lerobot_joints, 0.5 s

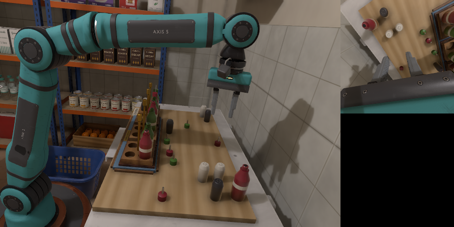R joints 6 11 73 0 96 -83, 757 -66 242, 0 1 -100, -98 21 0, 40. Camera 603 -657 472, 0 92 -39, 99 4 9
{"j1.pos": 5.5, "j2.pos": 10.8, "j3.pos": 73.1, "j4.pos": 0.4, "j5.pos": 96.1, "j6.pos": -83.3, "grip.pos": 36}

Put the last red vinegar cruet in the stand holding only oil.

{"j1.pos": 12.2, "j2.pos": 18.1, "j3.pos": 71.1, "j4.pos": 0.2, "j5.pos": 90.5, "j6.pos": -91.8, "grip.pos": 36}
